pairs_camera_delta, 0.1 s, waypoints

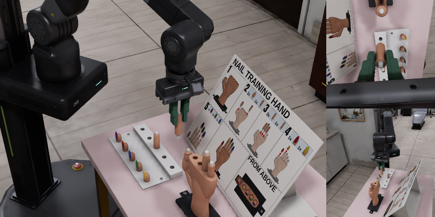R 40 24 1308, -1 80 60, -88 27 -38, 17. Camera 1018, 0 -80 -60

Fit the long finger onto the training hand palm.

position x=+25 y=+10 z=-66 rotation rx=+0.0 ry=+0.1 rz=+0.0 grip=-17
